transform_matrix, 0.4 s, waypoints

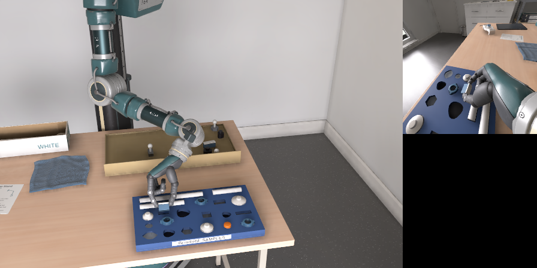R 426 -391 792, 42 -47 -78, -75 -66 0, 13, tips 15 27 124, 15 67 125, 6 43 68, -10 41 61, -21 40 54. Base. Camera 1059 -1209 1600, -46 74 -49, 85 52 0
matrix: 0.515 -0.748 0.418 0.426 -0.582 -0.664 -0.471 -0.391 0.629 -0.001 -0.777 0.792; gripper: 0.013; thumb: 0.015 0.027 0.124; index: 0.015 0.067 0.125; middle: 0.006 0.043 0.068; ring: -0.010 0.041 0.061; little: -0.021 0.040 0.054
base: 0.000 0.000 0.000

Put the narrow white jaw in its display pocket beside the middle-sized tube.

matrix: 0.606 -0.749 0.269 0.430 -0.690 -0.663 -0.292 -0.394 0.397 -0.009 -0.918 0.799; gripper: 0.000; thumb: 0.016 0.037 0.121; index: 0.016 0.056 0.123; middle: 0.006 0.043 0.064; ring: -0.010 0.042 0.057; little: -0.021 0.041 0.052
